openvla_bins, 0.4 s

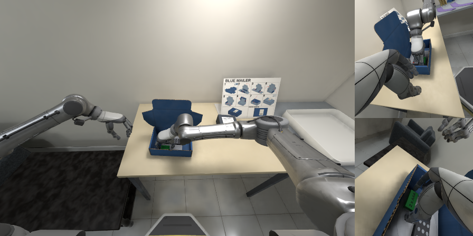R -74 176 714, -1 71 71, -100 -5 3, 44, tips 12 8 134, 17 90 136, 7 47 80, -11 44 71. L -274 89 598, 12 85 52, -89 32 -32, 29, tips 15 -28 134, 25 -73 135, 7 -73 135, -11 -74 132. Base. Head 0 45. Camera 665, 0 -71 -71

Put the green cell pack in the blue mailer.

128 112 112 128 128 128 102 128 128 128 128 128 128 128 128 128 128 128 128 128 128 128 128 128 128 71 128 128 128 128 128 128 128 128 128 128 128 128 128 128 128 128 128
